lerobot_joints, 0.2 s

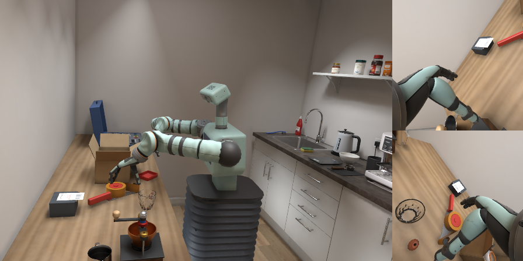R joints 82 44 -56 127 101 -120 120, 410 -34 248, -5 -1 -100, 97 25 -5, 81, tips 13 -22 98, 18 100 98, 3 101 99. L joints 82 98 -69 110 107 -64 44, 500 366 278, 0 0 -100, -99 17 0, 81, tips 13 12 103, 18 -89 104, 4 -91 105. Torso joints 267. Base. Camera 453 1424 733, -19 -96 -21, -98 18 9
{"right_j1.pos": 82.4, "right_j2.pos": 43.9, "right_j3.pos": -55.6, "right_j4.pos": 126.8, "right_j5.pos": 101.5, "right_j6.pos": -120.4, "right_j7.pos": 119.6, "right_grip.pos": 100, "right_thumb_x.pos": 12.7, "right_thumb_y.pos": -21.5, "right_thumb_z.pos": 97.5, "right_index_x.pos": 17.8, "right_index_y.pos": 100.2, "right_index_z.pos": 97.8, "right_middle_x.pos": 3.2, "right_middle_y.pos": 100.7, "right_middle_z.pos": 98.9, "left_j1.pos": 81.8, "left_j2.pos": 98.2, "left_j3.pos": -69.5, "left_j4.pos": 109.8, "left_j5.pos": 106.8, "left_j6.pos": -63.8, "left_j7.pos": 43.7, "left_grip.pos": 100, "left_thumb_x.pos": 12.9, "left_thumb_y.pos": 11.9, "left_thumb_z.pos": 102.8, "left_index_x.pos": 17.6, "left_index_y.pos": -89.3, "left_index_z.pos": 104.1, "left_middle_x.pos": 3.5, "left_middle_y.pos": -90.8, "left_middle_z.pos": 104.6, "t1.pos": 267.2, "forward.pos": 0.0, "left.pos": 0.0, "turn_left.pos": 0.0}

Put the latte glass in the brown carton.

{"right_j1.pos": 82.3, "right_j2.pos": 44.2, "right_j3.pos": -55.4, "right_j4.pos": 127.1, "right_j5.pos": 101.4, "right_j6.pos": -120.3, "right_j7.pos": 119.5, "right_grip.pos": 100, "right_thumb_x.pos": 13.1, "right_thumb_y.pos": -21.5, "right_thumb_z.pos": 97.7, "right_index_x.pos": 17.7, "right_index_y.pos": 100.3, "right_index_z.pos": 97.8, "right_middle_x.pos": 3.3, "right_middle_y.pos": 101.2, "right_middle_z.pos": 99.1, "left_j1.pos": 82.0, "left_j2.pos": 98.1, "left_j3.pos": -69.5, "left_j4.pos": 110.1, "left_j5.pos": 106.7, "left_j6.pos": -64.1, "left_j7.pos": 44.2, "left_grip.pos": 100, "left_thumb_x.pos": 12.9, "left_thumb_y.pos": 12.0, "left_thumb_z.pos": 103.1, "left_index_x.pos": 17.3, "left_index_y.pos": -90.0, "left_index_z.pos": 103.9, "left_middle_x.pos": 3.8, "left_middle_y.pos": -91.6, "left_middle_z.pos": 104.9, "t1.pos": 267.3, "forward.pos": -1.2, "left.pos": 40.0, "turn_left.pos": -0.6}
